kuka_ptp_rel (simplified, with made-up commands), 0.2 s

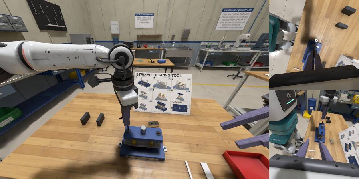R joints 132 88 -116 111 -37 83 116, 346 -256 258, -1 77 -64, 100 2 0, 45. L joints 116 26 -98 102 -67 88 14, 408 72 195, 0 0 -100, 87 49 0, 5. Torso joints 387. Base. Camera 160 10 500, 86 9 -51, 11 -99 0

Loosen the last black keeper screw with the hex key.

R: PTP_REL {A1 0.01, A2 -0.07, A3 0.01, A4 -0.05, A5 0.03, A6 0.01, A7 0.03}
L: PTP_REL {A1 3.07, A2 -0.70, A3 -3.51, A4 0.12, A5 2.36, A6 -2.66, A7 22.45}
L: GRIP(0.0)
